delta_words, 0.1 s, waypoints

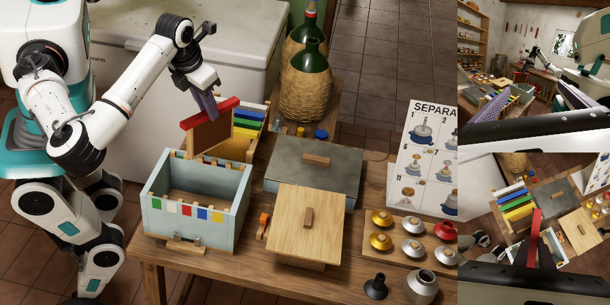R -21 733 985, 27 93 23, 66 0 -75, 21. L -184 607 1505, 13 7 -99, -90 -40 -15, 128. Base. Camera 1822, 2 66 75, 100 -3 0

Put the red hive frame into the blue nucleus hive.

R left 12 up 4 near 31 ccw 17 close 21 L right 0 B501500500
